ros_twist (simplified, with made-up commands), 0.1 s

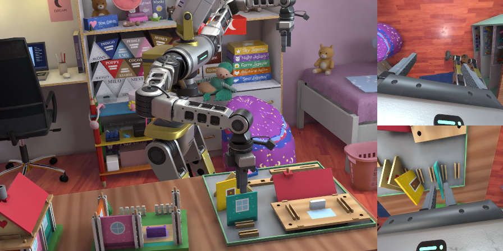R 412 -522 935, 0 0 -100, 57 -82 0, 20. L 363 420 1151, 0 0 -100, 0 -100 0, 110. Base. Camera 751 -1679 1608, -37 86 -36, 93 37 -6

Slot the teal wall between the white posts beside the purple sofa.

right_twist: {linear: {x: -0.005, y: 0.005, z: -0.058}, angular: {x: 0.00, y: 0.00, z: 0.00}}
right_gripper: {position: 0.020}
left_twist: {linear: {x: 0.000, y: 0.000, z: 0.000}, angular: {x: 0.00, y: 0.00, z: 0.00}}
left_gripper: {position: 0.110}
cmd_vel: {linear: {x: 0.000, y: 0.000}, angular: {z: 0.00}}
